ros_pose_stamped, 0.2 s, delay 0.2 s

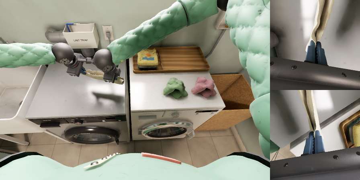R 599 118 150, 32 -7 -95, 93 -19 33, 2. L 640 306 151, 33 -6 -94, -92 19 -33, 3. Base. Head 0 56. Camera 135 6 722, 55 0 -83, 0 -100 0
right_pose: {position: {x: 0.5990, y: 0.1178, z: 0.1500}, orientation: {x: 0.765, y: 0.622, z: 0.103, w: 0.129}}
right_gripper: {position: 0.0021}
left_pose: {position: {x: 0.6399, y: 0.3055, z: 0.1505}, orientation: {x: -0.623, y: 0.763, z: -0.129, w: 0.108}}
left_gripper: {position: 0.0030}
base: {forward: 0.0000, left: 0.0000, turn_left: 0.000}
head: {pan: 0.001, tilt: 0.977}

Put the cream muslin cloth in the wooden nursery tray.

right_pose: {position: {x: 0.6346, y: 0.0677, z: 0.1772}, orientation: {x: 0.756, y: 0.632, z: 0.107, w: 0.134}}
right_gripper: {position: 0.0000}
left_pose: {position: {x: 0.6695, y: 0.2570, z: 0.1771}, orientation: {x: -0.632, y: 0.755, z: -0.133, w: 0.116}}
left_gripper: {position: 0.0000}
